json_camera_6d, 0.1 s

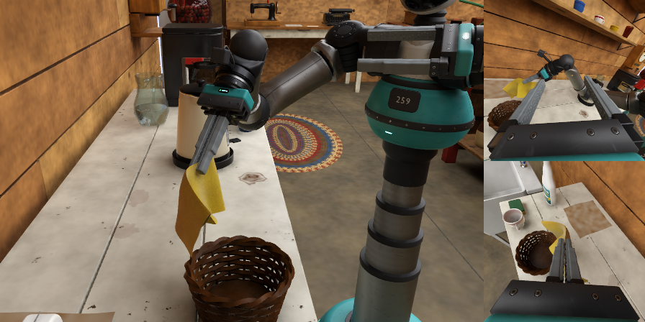R -67 7 673, -34 88 -33, -89 -19 41, 2. L 198 -171 657, -91 -10 40, 36 -68 64, 80. Camera 507, 0 -92 -40
{"right": {"position": [-0.067, 0.007, 0.673], "rotation": [-0.301, -0.437, -0.848, -0.891, -0.189, 0.414], "gripper": 0.002}, "left": {"position": [0.198, -0.171, 0.657], "rotation": [-0.206, -0.726, -0.656, 0.356, -0.680, 0.641], "gripper": 0.080}}

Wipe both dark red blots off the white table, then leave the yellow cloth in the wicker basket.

{"right": {"position": [-0.029, 0.018, 0.645], "rotation": [-0.281, -0.422, -0.862, -0.910, -0.169, 0.379], "gripper": 0.006}, "left": {"position": [0.198, -0.171, 0.657], "rotation": [-0.206, -0.726, -0.656, 0.357, -0.680, 0.641], "gripper": 0.080}}
